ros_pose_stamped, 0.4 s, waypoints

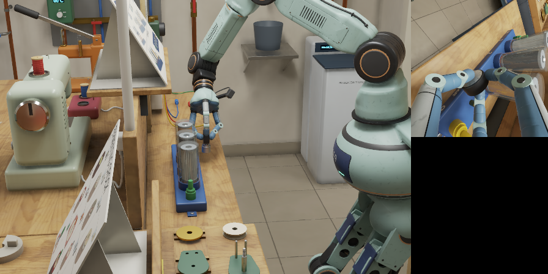R 452 -110 64, 3 77 -64, 87 30 40, 19, tips 0 -17 146, 15 9 146, -14 8 145. Base. Camera 603 1614 747, -8 -93 -37, -100 9 -2
pose: {position: {x: 0.4520, y: -0.1099, z: 0.0637}, orientation: {x: -0.460, y: -0.780, z: -0.374, w: 0.198}}
gripper: {position: 0.0186}
thumb: {thumb_x: 0.0000, thumb_y: -0.0175, thumb_z: 0.1455}
index: {index_x: 0.0154, index_y: 0.0091, index_z: 0.1456}
middle: {middle_x: -0.0143, middle_y: 0.0085, middle_z: 0.1451}
base: {forward: 0.0000, left: 0.0000, turn_left: 0.000}

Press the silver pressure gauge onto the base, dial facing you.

pose: {position: {x: 0.5041, y: -0.1261, z: 0.0813}, orientation: {x: -0.436, y: -0.786, z: -0.394, w: 0.194}}
gripper: {position: 0.0032}
thumb: {thumb_x: 0.0000, thumb_y: -0.0069, thumb_z: 0.1406}
index: {index_x: 0.0028, index_y: 0.0010, index_z: 0.1385}
middle: {middle_x: -0.0028, middle_y: 0.0010, middle_z: 0.1391}
base: {forward: -0.0001, left: 0.0001, turn_left: 0.000}
